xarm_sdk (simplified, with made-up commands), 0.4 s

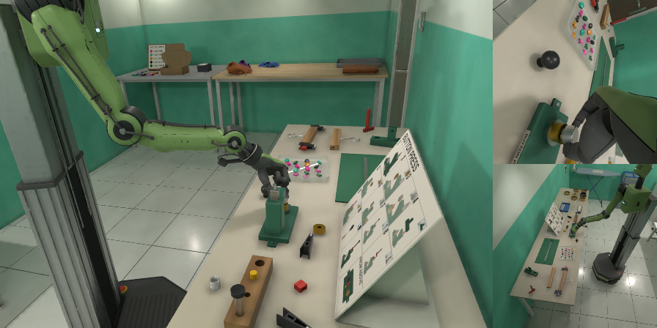R 605 -216 68, 31 -54 -78, 72 67 -18, 14, tips 16 26 124, 15 67 125, 6 44 63, -10 43 56. Base. Camera 445 -1094 574, 6 91 -41, 99 -10 -6
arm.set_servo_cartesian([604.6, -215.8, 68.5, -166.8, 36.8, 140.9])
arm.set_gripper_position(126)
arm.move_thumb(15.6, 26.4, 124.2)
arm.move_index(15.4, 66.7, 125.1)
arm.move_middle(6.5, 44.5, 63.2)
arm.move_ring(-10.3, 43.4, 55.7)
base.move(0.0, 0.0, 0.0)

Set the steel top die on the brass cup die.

arm.set_servo_cartesian([607.4, -215.2, 67.5, -169.5, 39.1, 139.3])
arm.set_gripper_position(1)
arm.move_thumb(16.4, 40.0, 120.1)
arm.move_index(17.0, 54.0, 121.5)
arm.move_middle(6.5, 44.6, 63.2)
arm.move_ring(-10.3, 43.4, 55.6)
